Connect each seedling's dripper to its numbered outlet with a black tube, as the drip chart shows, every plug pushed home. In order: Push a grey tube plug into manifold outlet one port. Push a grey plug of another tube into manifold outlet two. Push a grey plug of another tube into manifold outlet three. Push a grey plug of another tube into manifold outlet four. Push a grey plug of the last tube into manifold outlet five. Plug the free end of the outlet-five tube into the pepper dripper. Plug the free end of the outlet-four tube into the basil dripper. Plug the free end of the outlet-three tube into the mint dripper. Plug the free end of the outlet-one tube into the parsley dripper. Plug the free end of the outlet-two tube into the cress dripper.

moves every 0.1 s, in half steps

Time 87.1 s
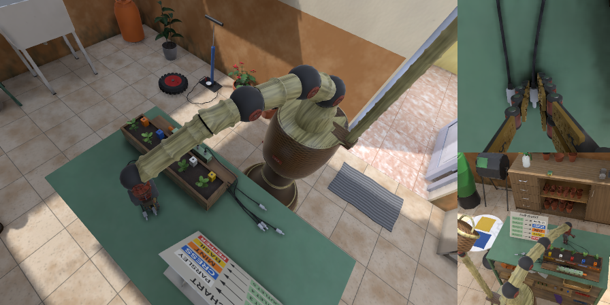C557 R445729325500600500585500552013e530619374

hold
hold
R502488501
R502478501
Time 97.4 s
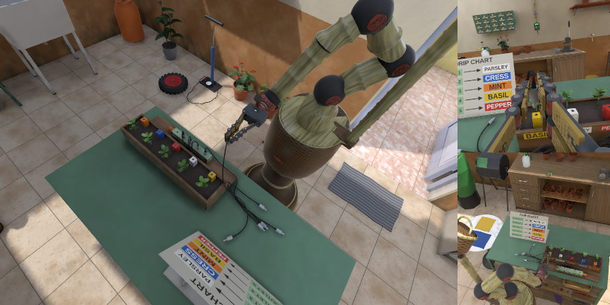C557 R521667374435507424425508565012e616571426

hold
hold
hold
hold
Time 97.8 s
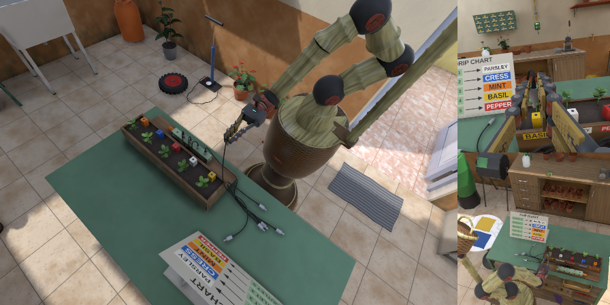C557 R521667374435507424424508565012e616571426

hold
hold
hold
hold
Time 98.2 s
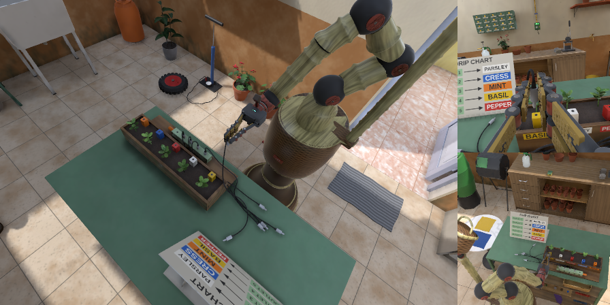C557 R521667374435507424424508565012e616571426

hold
hold
hold
hold
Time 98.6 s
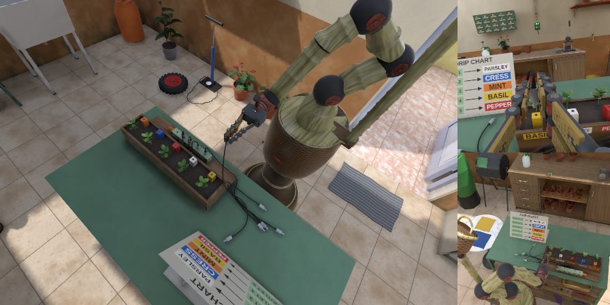C557 R521667374435507424424508565012e616571426

hold
hold
hold
hold
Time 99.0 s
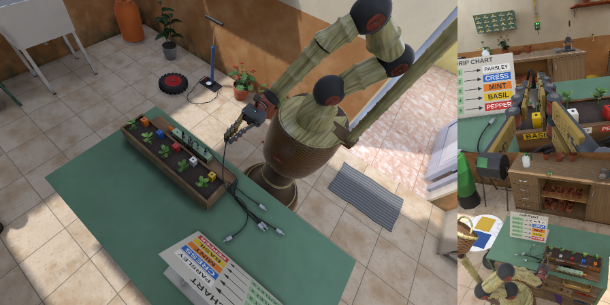C557 R521667374435507424424508565012e616571426

hold
hold
Re492498502
hold
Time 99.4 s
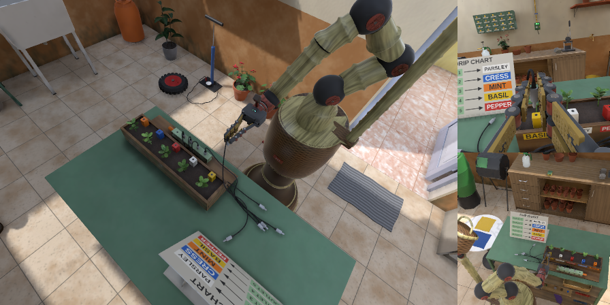C557 R521667374435507424424508565012e616571426

hold
hold
hold
hold
hold
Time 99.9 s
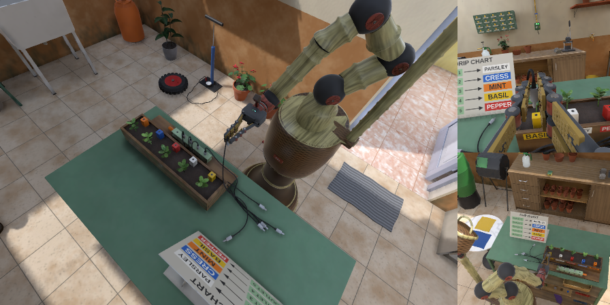C557 R521667374435507424424508565012e615571426

hold
Re401458504
R501498503
R494504510500502500500
R484510518500504500500
R464522534500508500500
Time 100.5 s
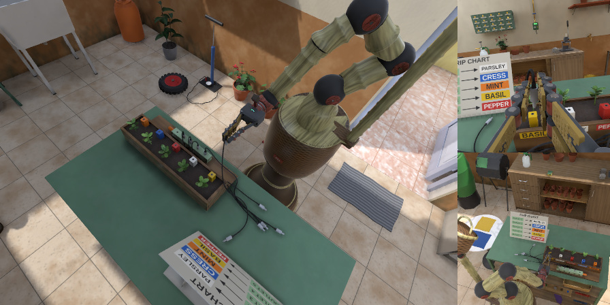C557 R519668376435507425425508566012e613572426

R445536550500512500500
R430546567499514502500
R501500506500502500500
hold
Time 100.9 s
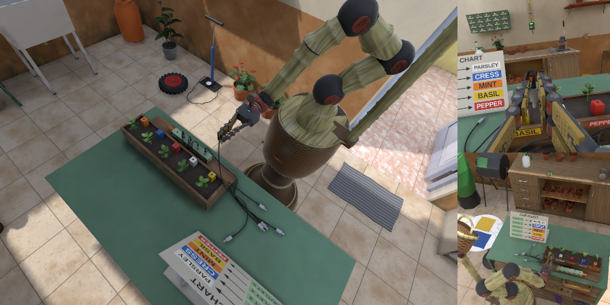C557 R515672379433506426426508567012e609574427

hold
hold
R498494503
R498494503500500500500
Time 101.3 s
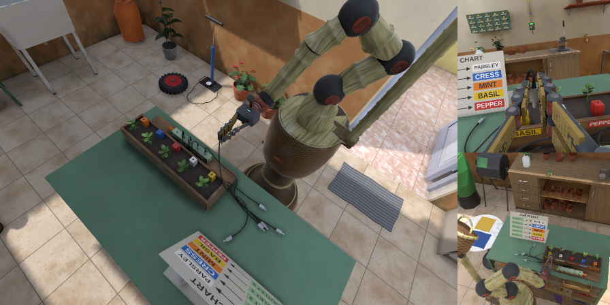C557 R515671379433506426427508567012e609574427

hold
hold
R495496504
R486496503
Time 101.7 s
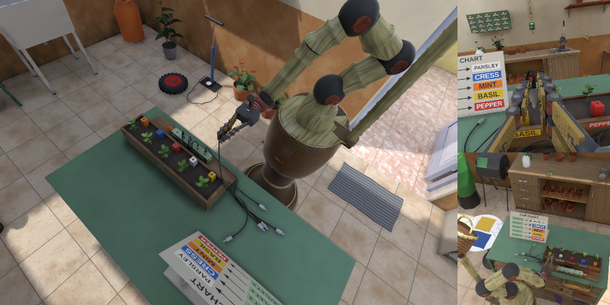C557 R514671379433507426426508567012e609574427

R473498502
R460498500
R445502508
R436508519
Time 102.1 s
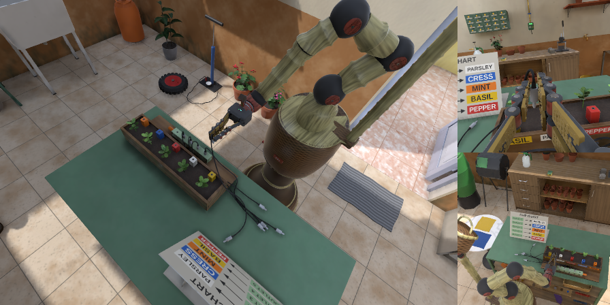C557 R505672380433506426426508567012e603576427

R434518537
R503498502500502500500
hold
R498490503
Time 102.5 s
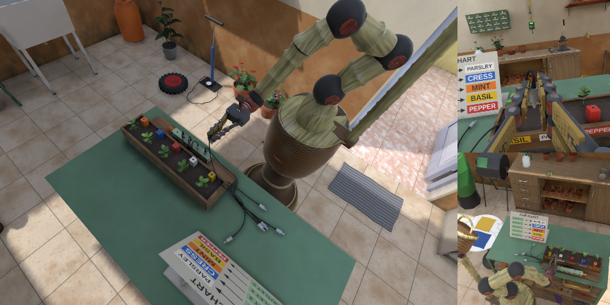C557 R505673379434507425426509566012e601577427

hold
R491490504501502503500
R492490505
hold
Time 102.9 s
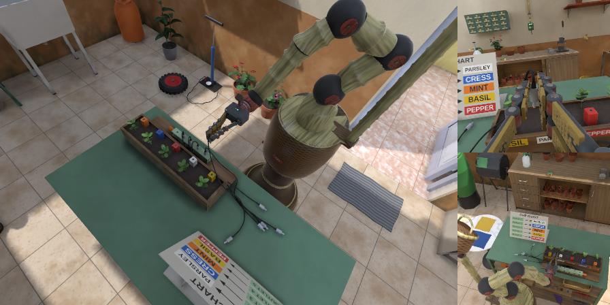C557 R504672380433506426426508567012e601577427

hold
hold
hold
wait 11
R500496500500498500500
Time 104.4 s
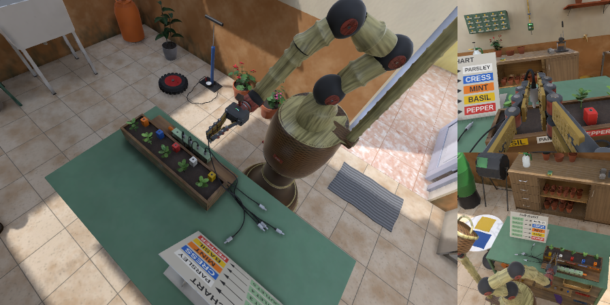C557 R504672380433506426426508567012e601577427

R494490498502498501500
R488486500503498502500
R502496501500500500500
R508502503
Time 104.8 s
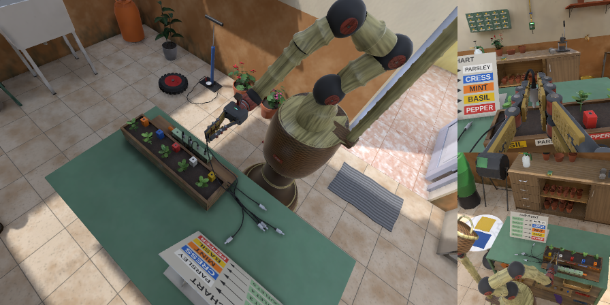C557 R503671379434507425425507566012e601576427

hold
hold
hold
hold
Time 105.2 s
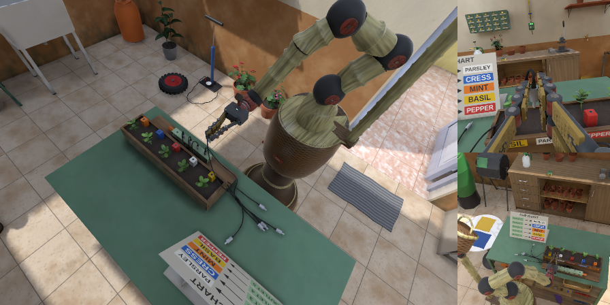C557 R503671379434506425426507566012e601576427

hold
R501496498 B498500500
R499496494 B497499500
R498496492 B495498500
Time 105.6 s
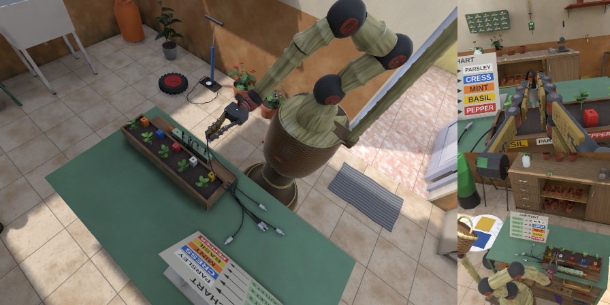C557 R503671379434506425426507566012e601576428

R495498490 B494498500
R493498489 B492498500
R492496486 B490497500
R490496482 B489497500
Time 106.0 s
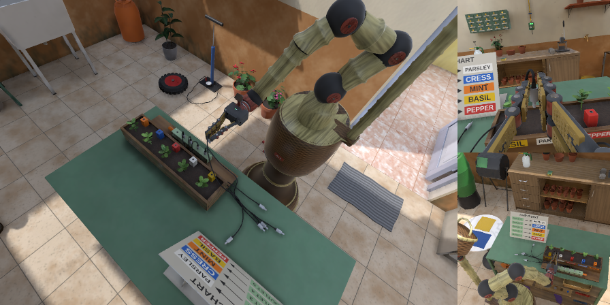C557 R503671379434506425425507566012e601577430

R488496481 B488497500
R488498478 B487496500
R489498476 B486496500
R486496477 B485496500
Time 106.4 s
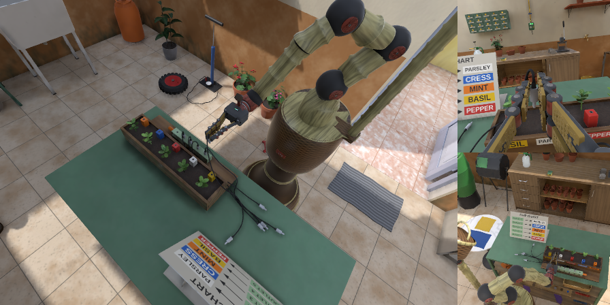C557 R503671379434506425426507566012e602578433

R485496474 B484496500
R485496474 B484495500
R485496472 B484495500
R484496473 B483495500
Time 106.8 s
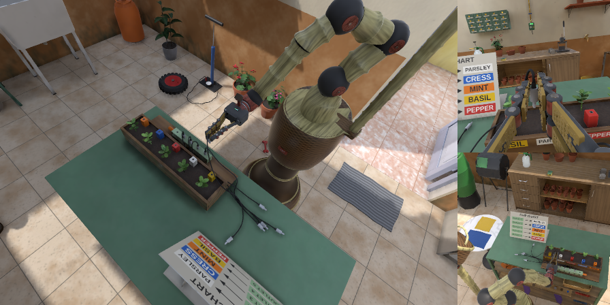C557 R503671379434506425425507566012e604578437

R484496473 B483495500
R485496474 B483495500
R487496473 B484496500
R487496473 B485496500
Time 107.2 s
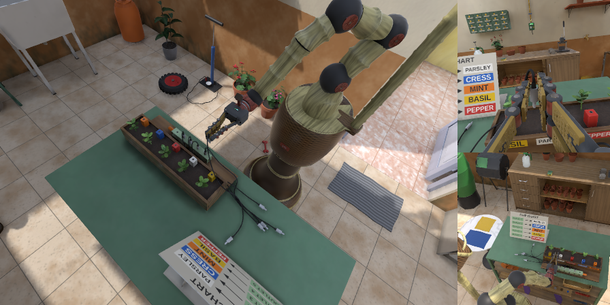C557 R503671379434506425425507566012e605579441

R487496475 B485496500
R486498477 B486496500
R489496479 B487496500
R490496482 B488496500
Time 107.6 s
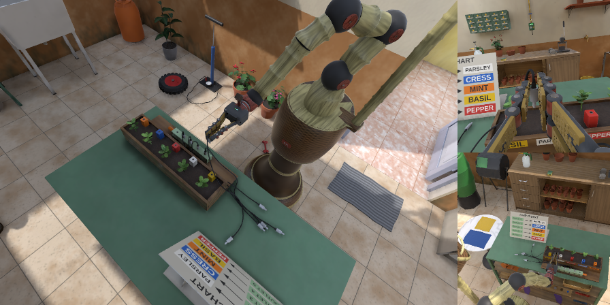C557 R503671379434506425425507566012e606580444

R492498483 B489497500
R492496486 B490498500
R494496487 B492498500
R498498489 B494498500
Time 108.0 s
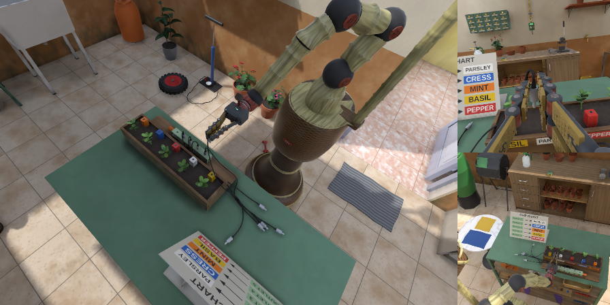C557 R503671380434506425426507566012e607581446

R497498493 B495498500
R498496496 B496499500
hold
hold
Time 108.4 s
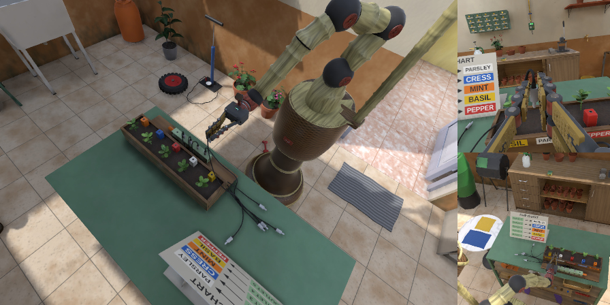C557 R503671380434506425426507566012e607581447

Re503510499
hold
hold
R496500510500502500500
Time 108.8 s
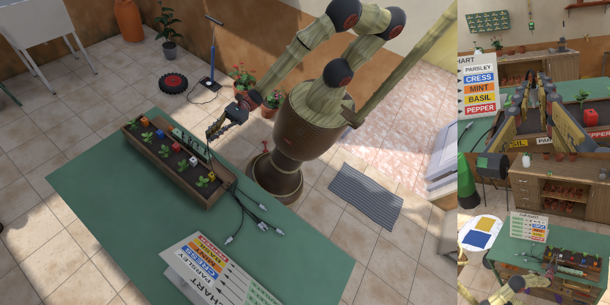C557 R503671380434506425426507566012e608582447

R491506518500504500500
R480518532500506500500
R468528546499506502500
R456536562500506504500
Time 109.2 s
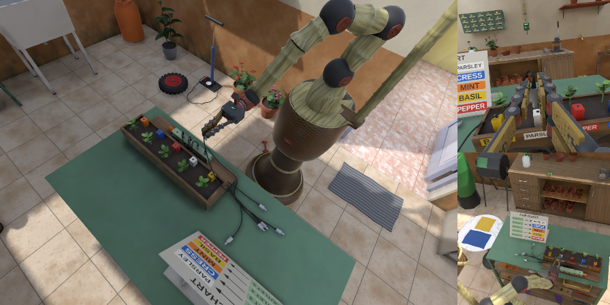C557 R498676387431506427428507569012e604584448

R450544572500504504500
R445546576500502504500
R443544575498502506500
R440542573500502507500
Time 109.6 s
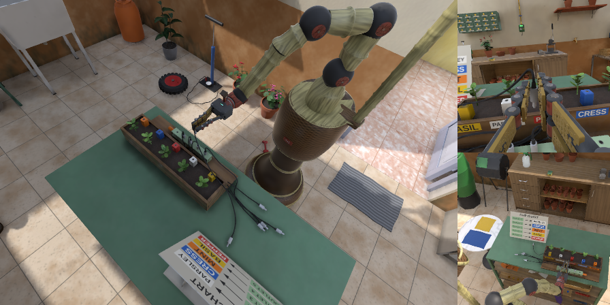C557 R485686402431502428428504569012e591594453

R437540569501500506500
R432536566501498506500
R430534562503496507500
R430542555503496507500
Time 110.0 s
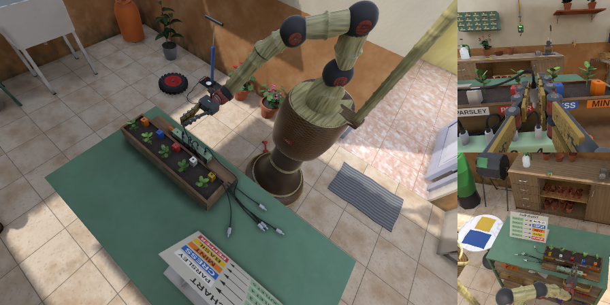C557 R472694414433500426426501567012e578607461

R437550548502496504500
R455556533
R476556520502502501500
R494544506
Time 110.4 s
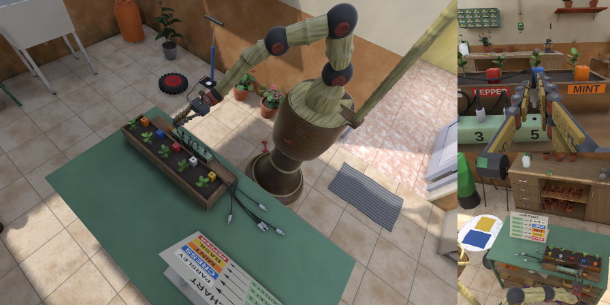C557 R462706422435499424424499565012e567620466

R503526499
R504508498500502500500
hold
hold
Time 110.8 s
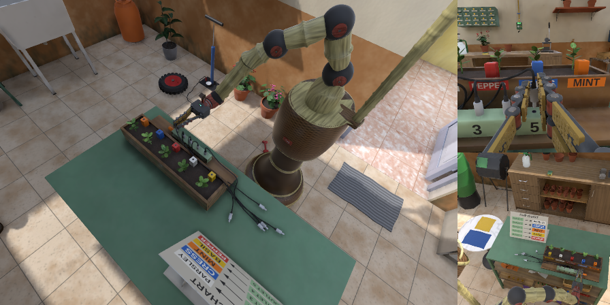C557 R462710422433499425425498567012e566623466

hold
hold
hold
R505496496
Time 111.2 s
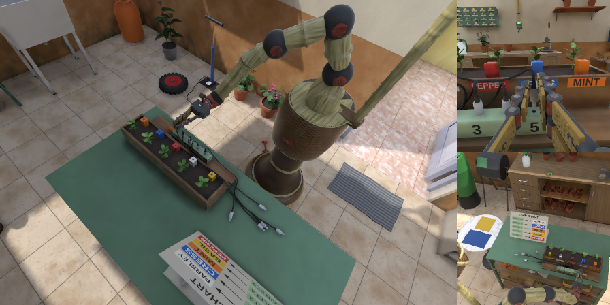C557 R461710422433499425425499567012e566623466

hold
Re463478503
hold
R504496500
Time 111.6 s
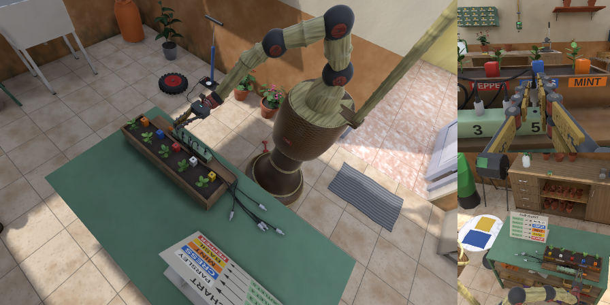C557 R462710421433499425425499567012e565622466

hold
hold
R503498499
R502502501502500501500
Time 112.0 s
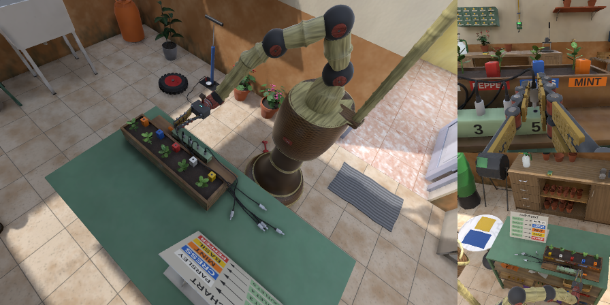C557 R462710421434499425425498566012e565622466

R502506501
R502506501
R503508499
R503508499
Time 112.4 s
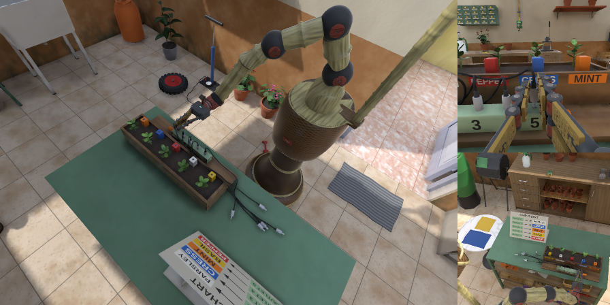C557 R462712421433500425425498567013e564624466

hold
hold
hold
R504510500
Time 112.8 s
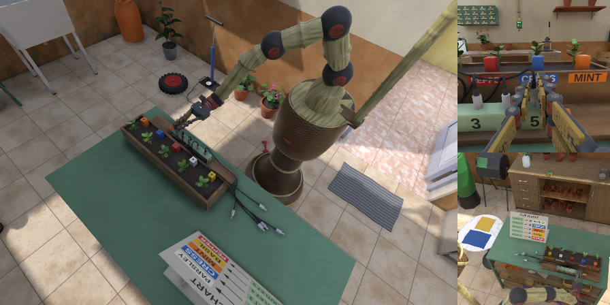C557 R462713422433499425425498567012e564625466

R504522500
R504528500
R504526500
R504524500
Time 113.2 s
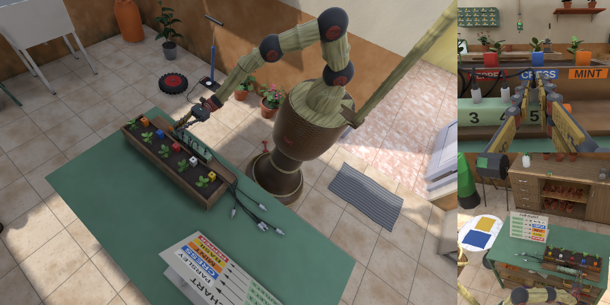C557 R462715422434497425425497566012e563629466

hold
R506516499
R506512499
R504506498
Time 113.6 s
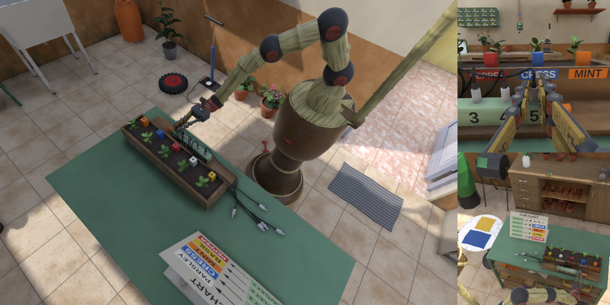C557 R462715422434497425425497566012e562629466

R504502498
R504500498
hold
hold
R504500498501500498513
